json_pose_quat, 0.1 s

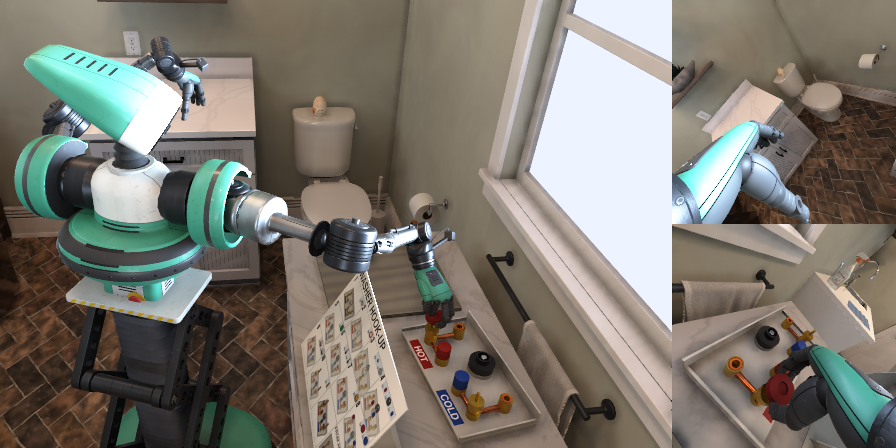R 160 -704 911, 0 0 -100, -73 -68 0, 40, tips 15 20 124, 24 75 126, 4 74 125, -10 43 56, -22 42 51. L 489 83 1237, 0 0 -100, -100 0 0, 96, tips 15 12 123, 21 -106 124, 4 -106 125, -13 -107 122, -28 -104 102. Base. Camera -918 -646 1884, 81 16 -56, 22 -97 4
{"right": {"position": [0.160, -0.704, 0.911], "rotation": [0.001, -0.917, 0.400, 0.003], "gripper": 0.040, "thumb": [0.015, 0.020, 0.124], "index": [0.024, 0.075, 0.126], "middle": [0.004, 0.074, 0.125], "ring": [-0.010, 0.043, 0.056], "little": [-0.022, 0.042, 0.051]}, "left": {"position": [0.489, 0.083, 1.237], "rotation": [0.001, 0.707, -0.707, 0.000], "gripper": 0.096, "thumb": [0.015, 0.012, 0.123], "index": [0.021, -0.106, 0.124], "middle": [0.004, -0.106, 0.125], "ring": [-0.013, -0.107, 0.122], "little": [-0.028, -0.104, 0.102]}, "base": [0.000, 0.000, 0.000]}

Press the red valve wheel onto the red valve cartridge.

{"right": {"position": [0.160, -0.704, 0.909], "rotation": [0.003, -0.917, 0.400, 0.003], "gripper": 0.041, "thumb": [0.015, 0.019, 0.124], "index": [0.024, 0.077, 0.126], "middle": [0.004, 0.076, 0.125], "ring": [-0.011, 0.043, 0.056]}, "left": {"position": [0.490, 0.083, 1.237]}}
